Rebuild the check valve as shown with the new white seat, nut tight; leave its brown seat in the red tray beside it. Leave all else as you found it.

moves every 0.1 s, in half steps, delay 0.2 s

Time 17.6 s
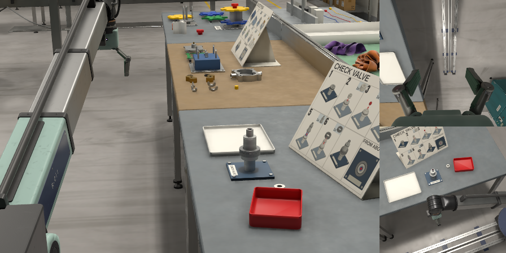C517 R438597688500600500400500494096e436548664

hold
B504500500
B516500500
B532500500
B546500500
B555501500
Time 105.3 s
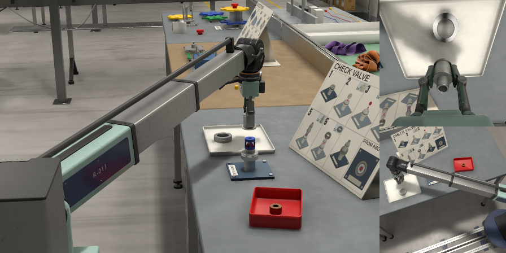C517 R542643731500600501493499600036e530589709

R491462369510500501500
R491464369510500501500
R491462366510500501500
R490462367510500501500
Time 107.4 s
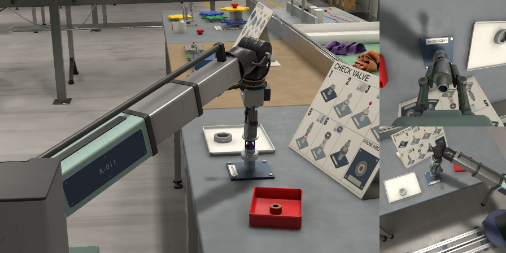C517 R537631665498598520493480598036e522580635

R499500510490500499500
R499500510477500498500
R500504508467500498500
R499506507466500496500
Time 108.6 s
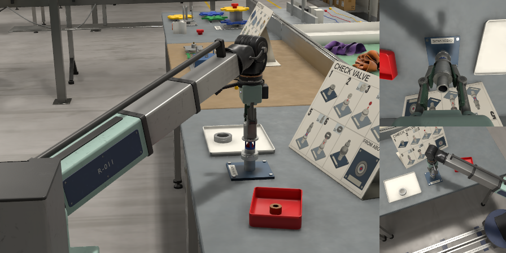C517 R537632667500600500493500600036e522580648

R499526499507500501500
R498526496513500501500
R500522492517500502500
R501518493518500500500
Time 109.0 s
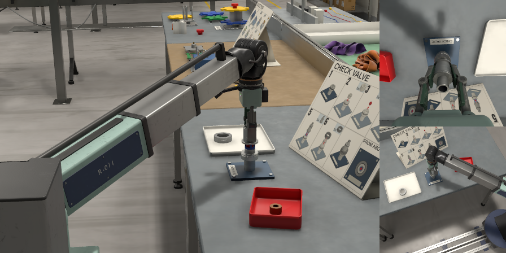C517 R537635667500600501493499600036e522583648

R501514496
R501512499
R500506503
R500504506
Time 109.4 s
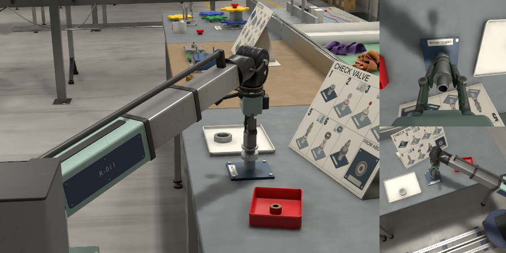C517 R537638666499599510493490599036e522586642

R499502507494500500500
R500502506487500499500
R499502504484500499500
R499502501483500498500
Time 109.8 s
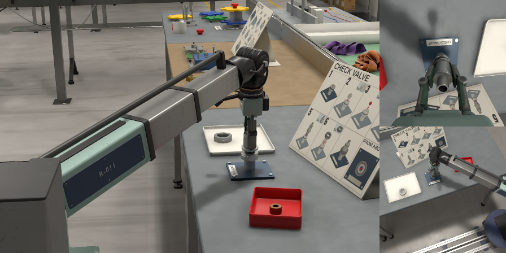C517 R537639667499600509493491599036e522587642

hold
hold
hold
hold
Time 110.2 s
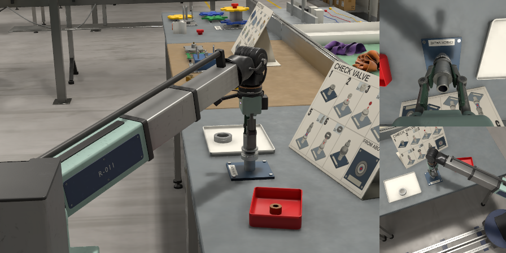C517 R537640667500600501493499600036e522587647

R500504500
R500510500
R500512500
R500510500
hold
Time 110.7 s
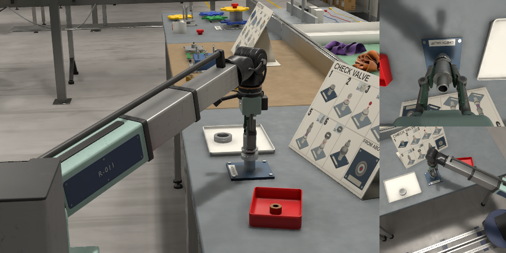C517 R537640667500600500493500600036e522588648

R500502500
hold
hold
R500502500497500500518
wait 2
